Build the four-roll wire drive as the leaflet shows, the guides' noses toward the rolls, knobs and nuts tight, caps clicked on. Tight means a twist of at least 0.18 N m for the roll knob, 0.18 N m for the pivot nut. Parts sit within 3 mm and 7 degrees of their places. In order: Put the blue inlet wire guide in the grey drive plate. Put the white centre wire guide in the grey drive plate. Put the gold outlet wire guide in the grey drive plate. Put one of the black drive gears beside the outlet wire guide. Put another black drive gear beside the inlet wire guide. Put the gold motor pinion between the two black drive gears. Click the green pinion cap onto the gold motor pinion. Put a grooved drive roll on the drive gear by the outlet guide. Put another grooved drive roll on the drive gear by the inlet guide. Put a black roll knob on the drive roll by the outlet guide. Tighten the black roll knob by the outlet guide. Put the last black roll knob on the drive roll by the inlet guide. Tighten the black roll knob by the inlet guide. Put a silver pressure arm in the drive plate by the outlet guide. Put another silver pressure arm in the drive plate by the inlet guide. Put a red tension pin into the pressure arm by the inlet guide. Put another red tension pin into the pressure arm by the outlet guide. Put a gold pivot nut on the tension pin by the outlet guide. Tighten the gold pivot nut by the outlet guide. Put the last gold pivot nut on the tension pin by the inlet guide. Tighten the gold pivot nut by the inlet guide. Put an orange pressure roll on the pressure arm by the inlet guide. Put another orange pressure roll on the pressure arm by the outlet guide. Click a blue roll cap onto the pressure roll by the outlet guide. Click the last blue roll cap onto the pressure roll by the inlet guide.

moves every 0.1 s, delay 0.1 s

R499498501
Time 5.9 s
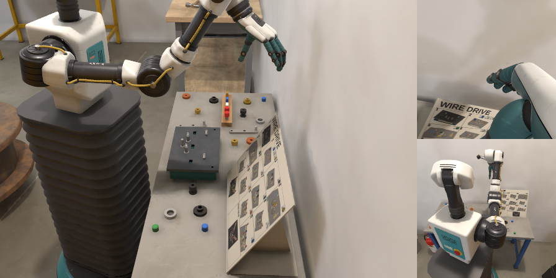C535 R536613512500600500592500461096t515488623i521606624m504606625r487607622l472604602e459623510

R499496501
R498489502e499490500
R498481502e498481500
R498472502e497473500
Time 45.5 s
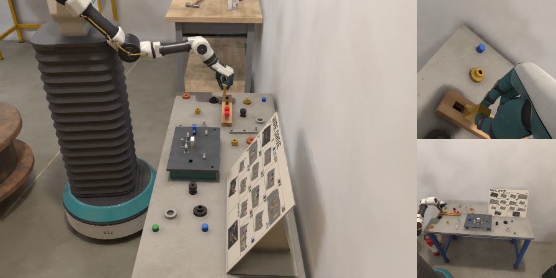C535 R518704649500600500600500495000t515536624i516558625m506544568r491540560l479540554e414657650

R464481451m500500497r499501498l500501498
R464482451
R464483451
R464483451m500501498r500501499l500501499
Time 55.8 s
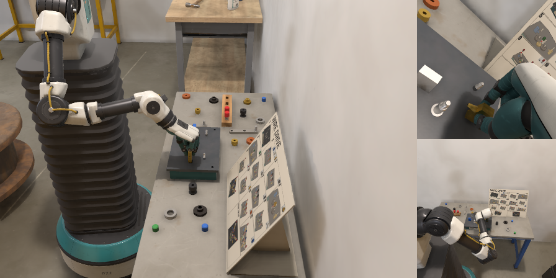C535 R482702522505600495600495496000t516536624i516558625m506545563r490543556l478541551e375659522

hold
hold
hold
hold
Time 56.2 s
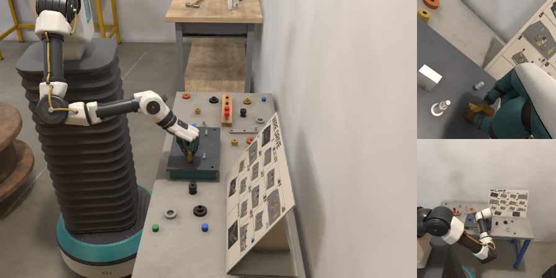C535 R482702522505600495600495496000t516536624i516558625m506545563r490543556l478541551e375659522

Rt500512496
R500499501
R500502501
R500504501
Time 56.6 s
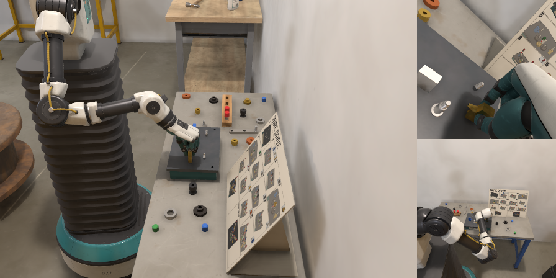C535 R482702522505600495600495496000t515536624i516558625m506545563r490543556l478541551e375659522

R500505501
R500499501500500500500
hold
hold
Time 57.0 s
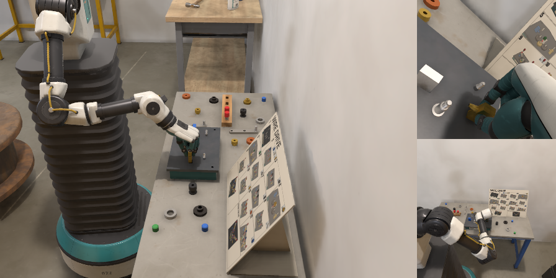C535 R482703522505600495600495496000t515536624i516558625m506545563r490543556l478541551e375659522

hold
hold
hold
R500498501
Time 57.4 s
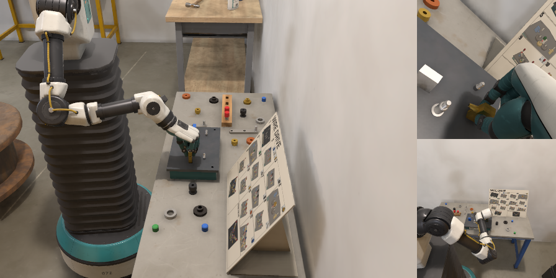C535 R482703522505600495600495496000t515536624i516558625m506545563r490543556l478541551e375659522

R500499501
R499501501t503511496
R499504501
R499505501
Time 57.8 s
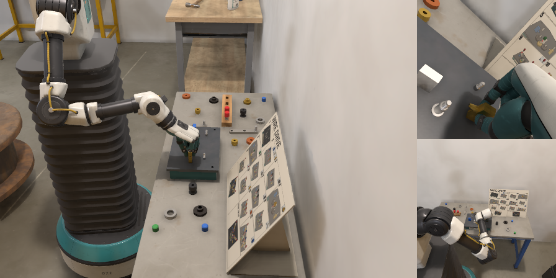C535 R482703522505600495600494496000t515536624i516558625m506545563r490543556l478541551e375659522

R499506501500500501500
R500498501
hold
R501497500
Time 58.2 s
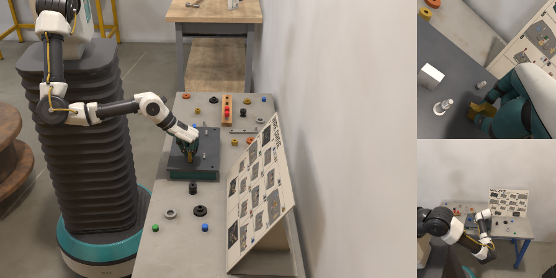C535 R482703522505600495600495496000t516536624i516558625m506545563r490543556l478541551e375659522

hold
hold
hold
Rt502517494i503482493r500500501
R500500501t503525490i505475488
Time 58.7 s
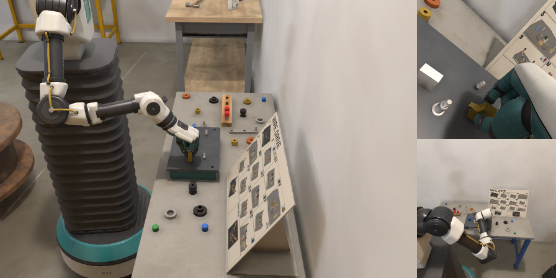C535 R482703522505600495600495496000t516536624i516558625m506545563r490543556l478541551e375659522

R500501501t503526489
R500501501i505474487r499500499
R500501501
Rt503526488
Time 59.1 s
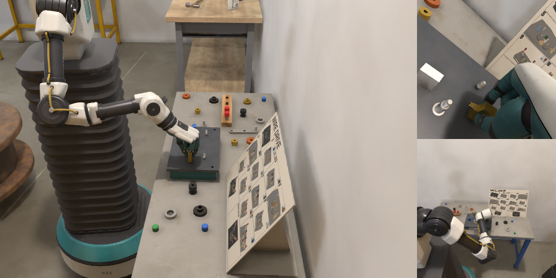C535 R482703522505600495600495496000t516537624i516557625m506545563r490543556l478541551e375659522

hold
hold
R500500501
R500499501
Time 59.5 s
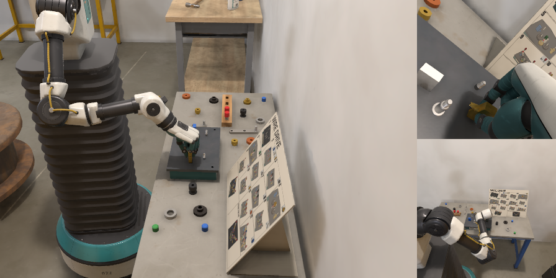C535 R482703522505600495600495496000t516537624i516558625m506545563r490543556l478541551e375659523

hold
R499498501
hold
R499499501
R500500501
R500501501
hold
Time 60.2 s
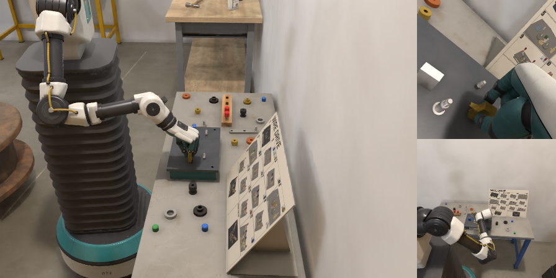C535 R482703522505600495600495496000t516537624i517558625m506545563r490543556l478541551e375659522

hold
R500500502
R501499502
hold
R502498502
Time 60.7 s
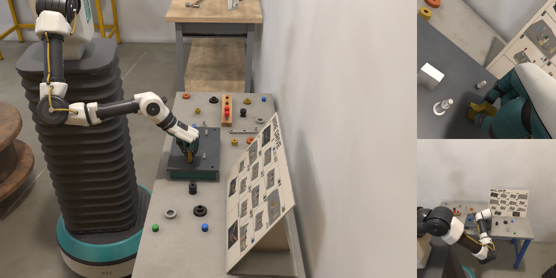C535 R482703522505600495600495496000t516537624i517558625m506545563r490543556l478541551e375659522

R502498502
hold
R502497500
R501497499
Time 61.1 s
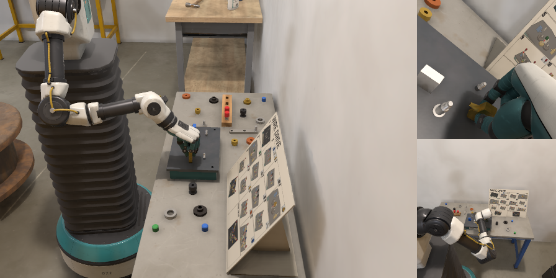C535 R482703523505600495600495496000t516537624i517558625m506545563r490543556l478541551e375660523

hold
R500500500
R500501501
hold
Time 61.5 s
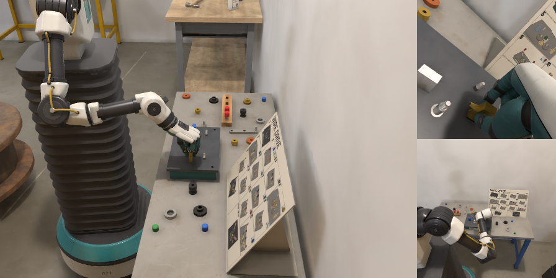C535 R482703522505600495600495496000t516537624i517558625m506545563r490543556l478541551e376659523

R500501502
R499501501
R499501502
R499500501t504525489
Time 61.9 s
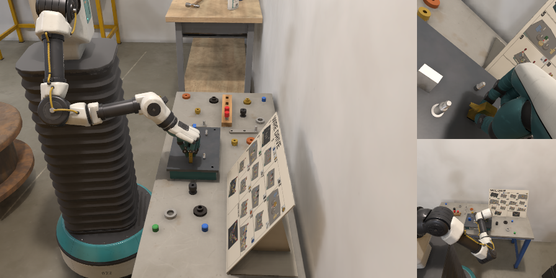C535 R482703522505600495600495496000t515537624i517558625m506545563r490543556l478541551e376660523

R499499500
hold
R499498500
R498497501
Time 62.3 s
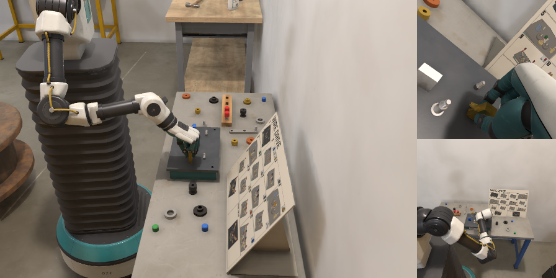C535 R482703522505600495600495496000t516537624i517558625m506545563r490543556l478541551e375659522

R498498501
R499500501
R500501501
R500501501
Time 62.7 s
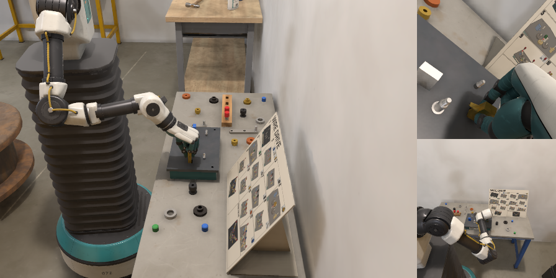C535 R481703522505600495600495496000t516537624i517558625m506545563r490543556l478541551e375659522

hold
R501501501
R500500501
R499499501
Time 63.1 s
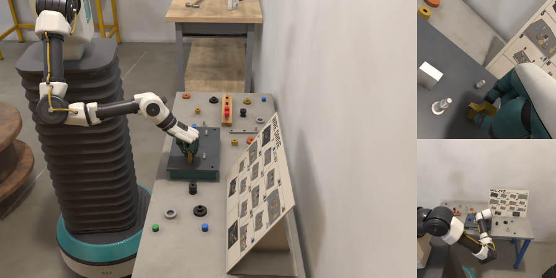C535 R482703522505600495600495496000t516537624i517558625m506545563r490543556l478541551e375659522

R498499502
R499498503
R500498503
R501499503
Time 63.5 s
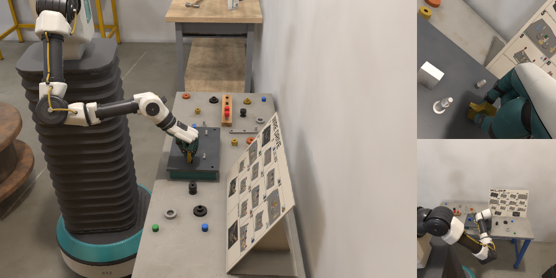C535 R481703522505600495600495496000t516537624i517558625m506545563r490543556l478541551e374659522

R501500502
R500500501
hold
R501500501
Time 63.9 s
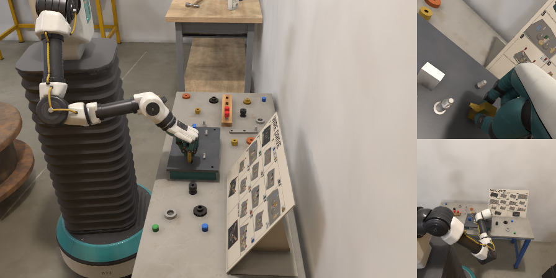C535 R481703522505600495600495496000t516537624i517558625m506545563r490543556l478541551e375659522

R501499502
R501499503
R501498503
R502497503
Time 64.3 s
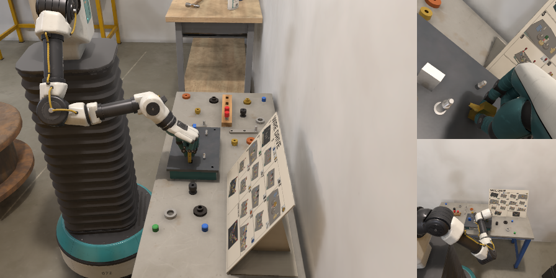C535 R481703522505600495600495496000t516537624i517558625m506545563r490543556l478541551e375659523

hold
R503497502
R503497501
hold
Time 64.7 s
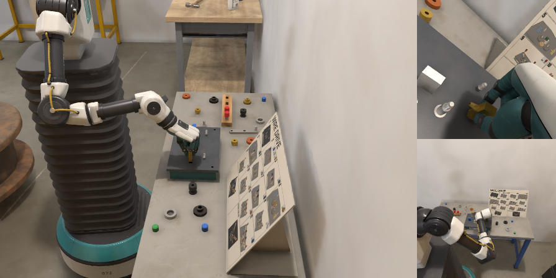C535 R482703523505600495600495496000t516537624i517558625m506545563r490543556l478541551e375660523

R500500500
R500501501
R500501501
R500501501
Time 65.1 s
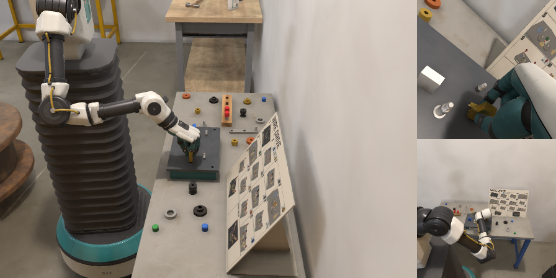C535 R482703523505600495600495496000t516537624i517558625m506545563r490543556l478541551e376660523

hold
R499501501
R499501500
R499500500
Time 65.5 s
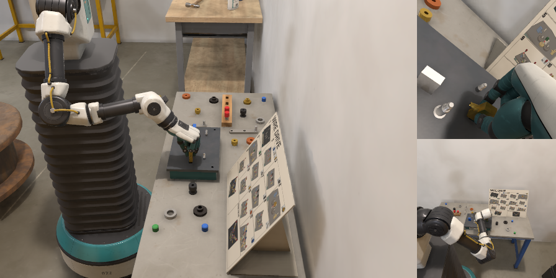C535 R482703523505600495600495496000t516537624i517558625m506545563r490543556l478541551e376660524

R500499499
R500499500
R500498500
R500498500
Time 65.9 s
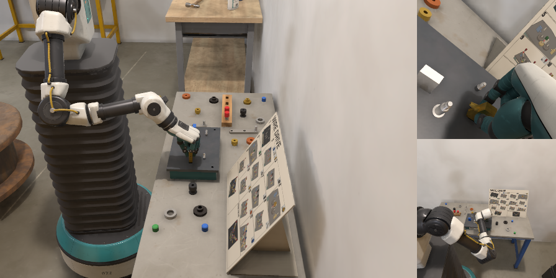C535 R482703522505600495600495496000t516537624i517558625m506545563r490543556l478541551e376660523

R501498499
R501497499
R501497500
R501498501
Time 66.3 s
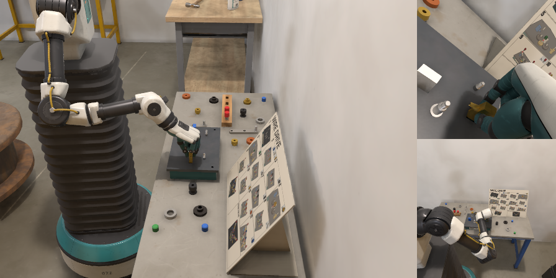C535 R482703522505600495600495496000t516537624i517558625m506545563r490543556l478541551e376659522

R500500501
R500501501
R500501501
R500502501
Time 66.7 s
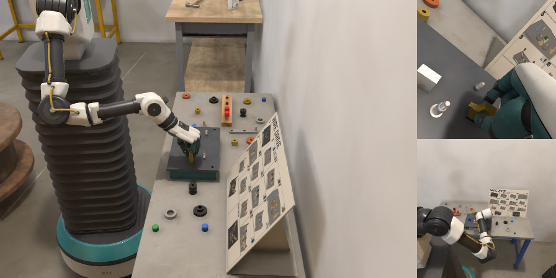C535 R483703522505600495600495496000t516537624i517558625m506545563r490543556l478541551e376659523

R499501502
R498500501
R499499499
R499499500
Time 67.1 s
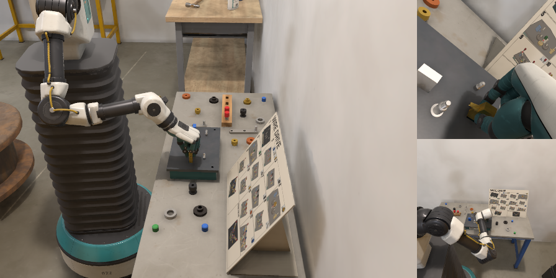C535 R482703522505600495600495496000t516537624i517558625m506545563r490543556l478541551e376659523

R499498501
R500497501
R500498500
R500500500
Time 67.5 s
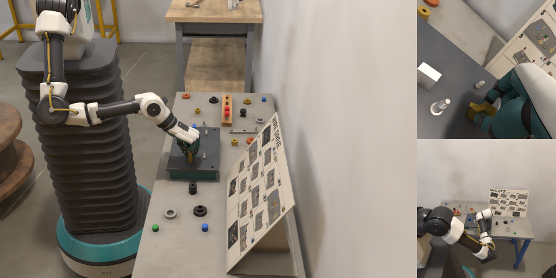C535 R482703521505600495600495496000t516537624i517558625m506545563r490543556l478541551e375659522

R500501501
R500501501
R500500501
R500500501
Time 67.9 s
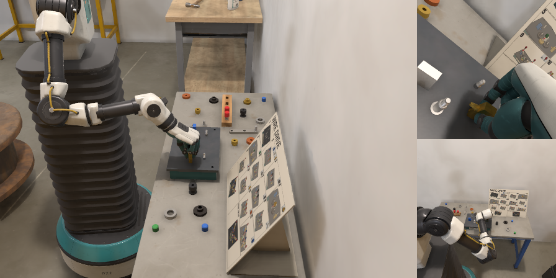C535 R482704521505600495600495496000t516537624i517558625m506545563r490543556l478541551e375659522

R500501501
R500501501
R500500501
R500500501
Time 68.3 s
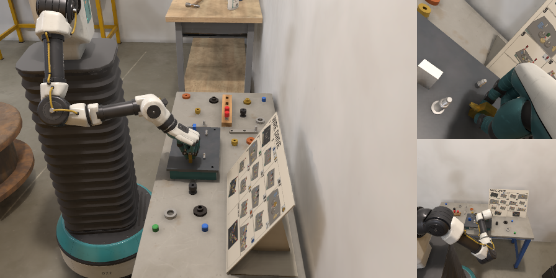C535 R482705521505600495600495496000t516537624i517558625m506545563r490543556l478541551e375659523

R500501501
R500501501
R500501501
R500502501
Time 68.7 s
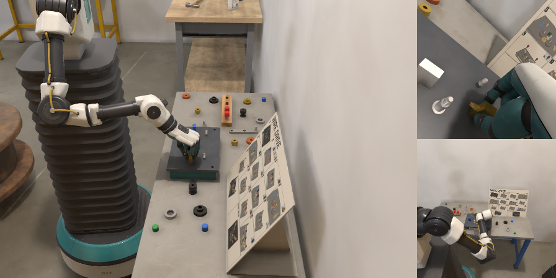C535 R482706521505600495600495496000t516537624i517558625m506545563r490543556l478541551e375660523

hold
R500502500
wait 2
R499502501
R499501501
hold
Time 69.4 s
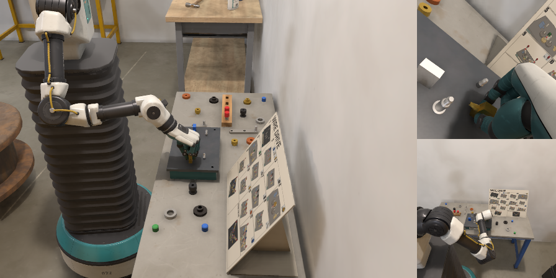C535 R482706522505600495600495496000t516537624i517558625m506545563r490543556l478541551e375660524

R501499501500500500500
hold
hold
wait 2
Rt502513496i502486495
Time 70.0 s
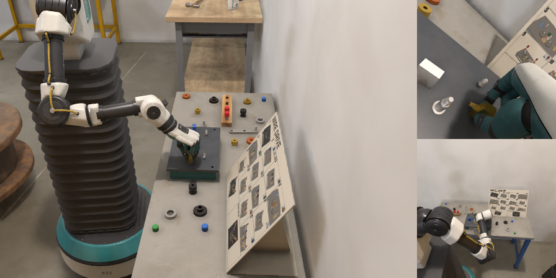C535 R482706521505600495600495496000t516537624i517557625m506545563r490543556l478541551e375660524

Rt501500500i500499500
R500499501t500498500i500502500
Rt500497500i500504500
Rt499490500i499510500m500500502r500499502l500499501
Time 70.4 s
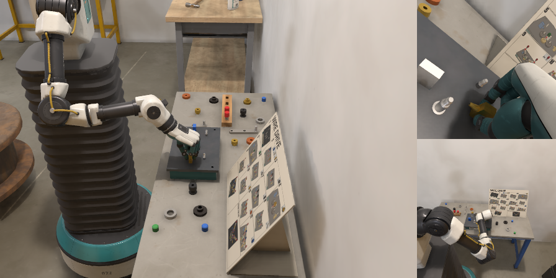C535 R482706522505600495600495496003t516534624i517560625m506545563r490543556l478541551e375660523

Rt499477500i499523500m500497504r501497503l501497503
Rt499481500i499518500m500500505r500498506l501498505
Rm500500506r500499504
Rt500497500m500500506
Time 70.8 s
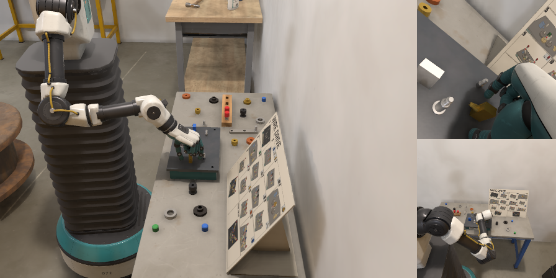C535 R482706521505600495600495496033t515514624i515580626m506544567r490540561l479539555e375660523

Rm500500505r500500502l500500502
Rm500500503r500500502
Rm500500502r500500502l500500502
Rr500500502
R500498501r500500502l501500502
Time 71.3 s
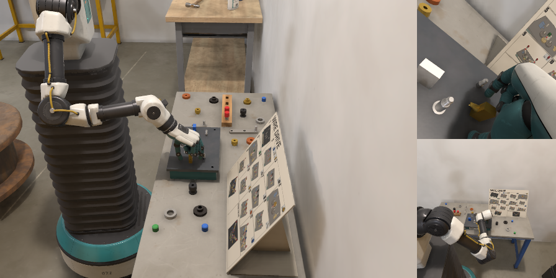C535 R482706522505600495600495496034t515513624i515581625m506543574r490540564l478539558e375660523

R501492500501500502500r500500502
R501482499504500504500l500500501
R503473491504501505500
R505469478503504503500
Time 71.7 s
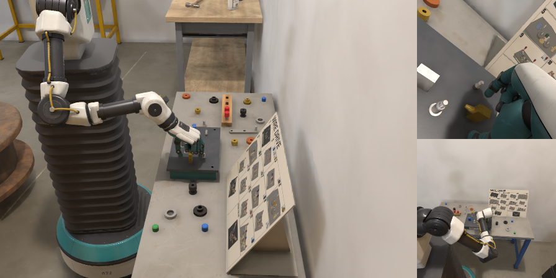C535 R482702521502600498600498496034t515513624i515581625m506543574r490540566l479539560e376658521

R507476464501508501500
R509489454500511500500
R509501449500513500500
R510506448500514500500
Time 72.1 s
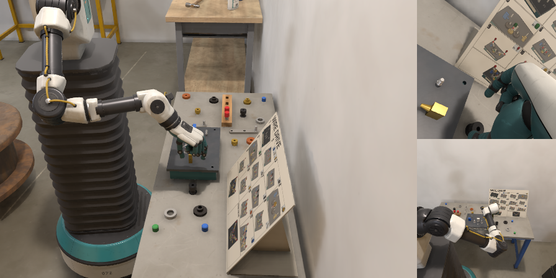C535 R485695505500600500599500484034t515513624i515581625m506543574r490540566l478539560e380647509

R510508448500514500500
R510510449499514500500
R508512453499512500500
R507516460499510500500
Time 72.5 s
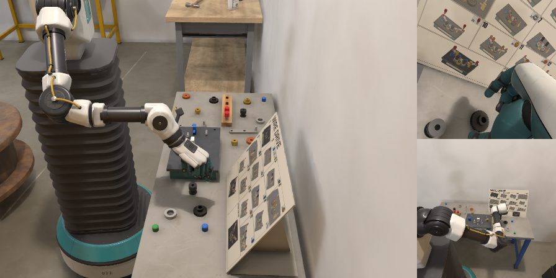C535 R489699484500600501594501465034t515513624i515581625m506543574r490540566l478539560e386645508

R505519471499507500500
R503521484499504500500
R501516494499502500500
hold
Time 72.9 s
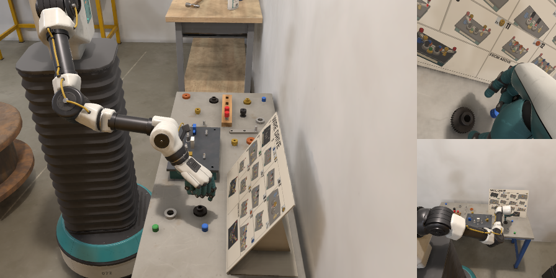C535 R491706473499600501591501458034t515513624i515581625m506543574r490540566l478539560e394648512

R500500501
hold
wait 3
R499498502
hold
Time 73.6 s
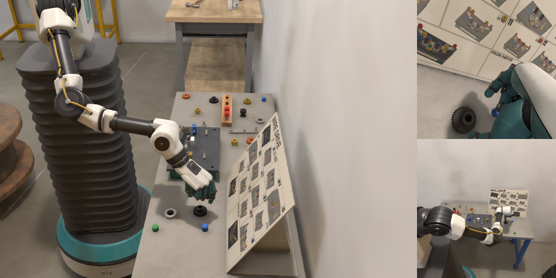C535 R491708473500600500590501457034t515513624i515581625m506543574r490540566l478539560e395649513

hold
hold
R499506501500500499500
R498514501
R498523502
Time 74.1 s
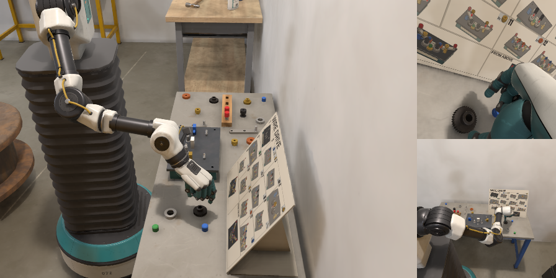C535 R491709473500600500590500457034t515513624i515581625m506543574r490540566l478539560e395649514

R499524501
R500523502
R500517501499501500500
R499509502
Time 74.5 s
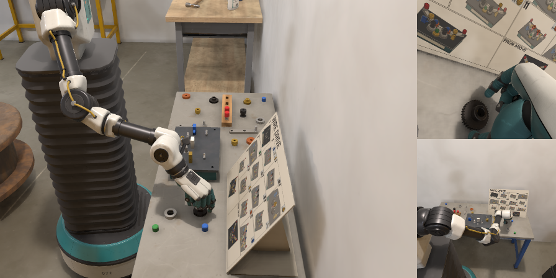C535 R491719473500600500590500457034t515513624i515581625m506543574r490540566l478539560e398652518

hold
R499498501
hold
hold
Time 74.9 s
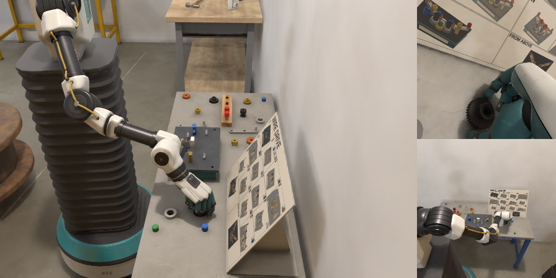C535 R491722473500600500590500456034t515513624i515581625m506543574r490540566l478539560e399653520

Rt500505500i500495500
hold
Rt500505500i500495500
Rt500504500i500495500
Rt500504500i500495500
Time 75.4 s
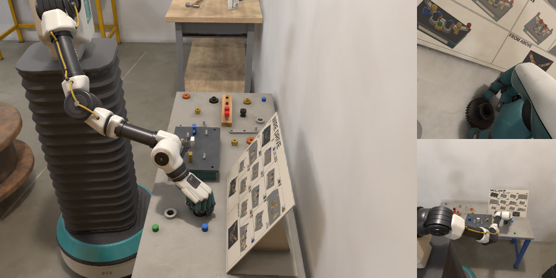C535 R491722473500600500590500456028t515517624i515577625m506543574r490540566l478539560e399653520

Rt500504500i500495500
Rt500501500i500498500
Rt500506499i500493499m500500499r500500499l501500499
Rt500511498i501489498m500500497r500500497l501500497
Rt501513497i502487497
R499493501t501514497i502486497m500500497r500500497l501500497
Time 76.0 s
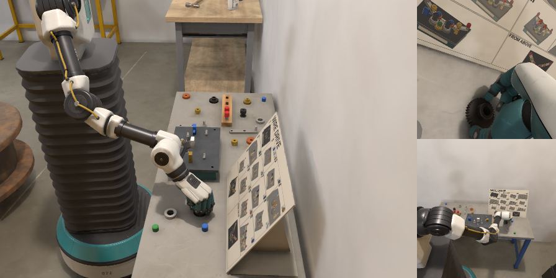C535 R491722473500600500590500456024t515520625i515573626m506543574r490540565l479539559e399653520

R499482502m500500497r500500497l501501497
R500468501m500500497
R499455501m500500497r500500497l500500498
R498450501m500500497l500500498
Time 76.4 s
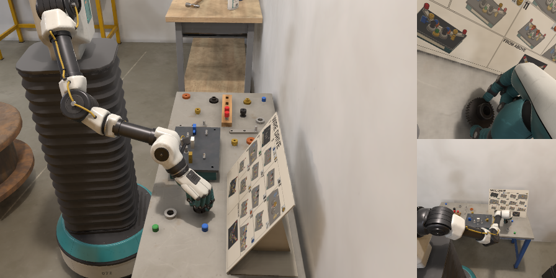C535 R491716473500600500590500456023t515520624i516572625m506543569r490540561l479540555e396652517

R498451501m500500497r500501497l500500498
R498459501501500500500
R497467501m500501497r500501498l500501499
R497478501
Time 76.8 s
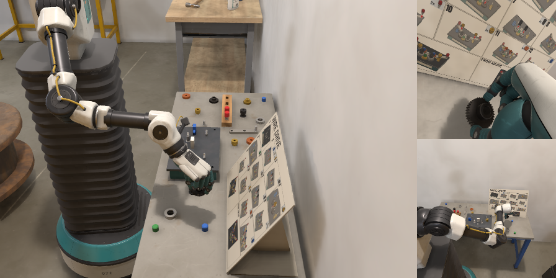C535 R490700473501600499590499456023t515520624i516572625m506544566r490541558l479540553e390644507

hold
Rm500501499r499501499l500501499
hold
hold
